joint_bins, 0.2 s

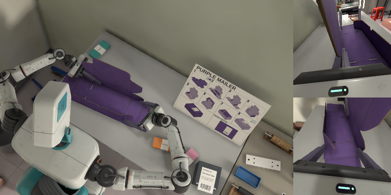R joints 98 67 -112 106 137 -46 -68, 450 -157 30, 10 76 -64, 99 -14 -1, 127. L joints 49 50 -51 92 -60 61 -67, 504 96 39, 8 -89 -44, -100 -8 -3, 3. Torso joints 215. Base. Camera -180 -405 1686, 40 13 -91, 49 -87 9

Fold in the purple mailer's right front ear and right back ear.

128 135 128 130 127 127 128 251 128 128 128 128 128 128 129 0 128 128 128 128
